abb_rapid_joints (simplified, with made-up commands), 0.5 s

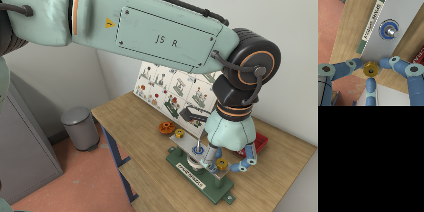R joints 32 20 83 6 68 -28, 441 -270 115, -1 1 -100, 99 -11 -1, 37, tips 0 -26 146, 23 13 146, -23 13 146. Torso joints 173. Base. Camera 183 -404 486, 47 65 -59, 77 -63 -9
MoveAbsJ [32.0,20.3,82.9,6.2,68.1,-27.8], v10, fine, tool0;
g_MoveTo 36.8;
Set_thumb [0.0,-26.0,146.3];
Set_index [23.1,12.9,146.2];
Set_middle [-23.1,13.4,146.4];
Set_torso [172.6];
Set_base [0.0,0.0,0.0];

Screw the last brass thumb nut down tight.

MoveAbsJ [32.2,20.6,82.6,6.5,68.5,-95.5], v10, fine, tool0;
g_MoveTo 37.5;
Set_thumb [0.0,-26.1,146.2];
Set_index [23.2,12.8,146.1];
Set_middle [-23.3,13.6,146.5];
Set_base [0.0,-0.1,0.0];
